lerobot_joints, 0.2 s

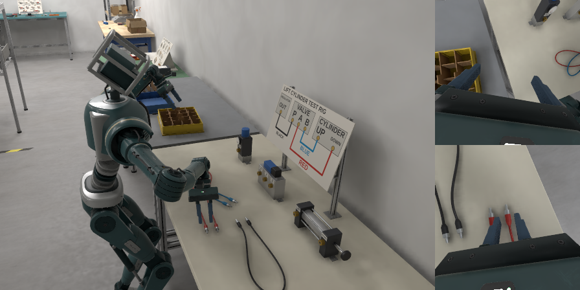R joints 80 80 -103 135 -121 106 156, 277 -409 36, -8 -54 -84, -99 15 0, 30. L joints 2 65 36 129 -90 99 2, 370 359 233, 52 -28 -80, -48 -88 -1, 110. Torso joints 385. Base. Camera -82 -1496 907, 31 84 -44, 94 -34 1
{"right_j1.pos": 80.1, "right_j2.pos": 79.5, "right_j3.pos": -103.1, "right_j4.pos": 134.6, "right_j5.pos": -121.0, "right_j6.pos": 105.7, "right_j7.pos": 155.8, "right_grip.pos": 27, "left_j1.pos": 2.5, "left_j2.pos": 64.6, "left_j3.pos": 35.8, "left_j4.pos": 129.3, "left_j5.pos": -90.3, "left_j6.pos": 98.6, "left_j7.pos": 2.2, "left_grip.pos": 100, "t1.pos": 384.6, "forward.pos": 0.0, "left.pos": 0.0, "turn_left.pos": 0.0}

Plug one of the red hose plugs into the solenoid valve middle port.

{"right_j1.pos": 77.6, "right_j2.pos": 79.4, "right_j3.pos": -104.5, "right_j4.pos": 133.1, "right_j5.pos": -123.9, "right_j6.pos": 102.8, "right_j7.pos": 156.0, "right_grip.pos": 27, "left_j1.pos": 2.5, "left_j2.pos": 64.6, "left_j3.pos": 35.8, "left_j4.pos": 129.3, "left_j5.pos": -90.3, "left_j6.pos": 98.6, "left_j7.pos": 2.2, "left_grip.pos": 100, "t1.pos": 384.6, "forward.pos": 0.0, "left.pos": 0.0, "turn_left.pos": 0.0}
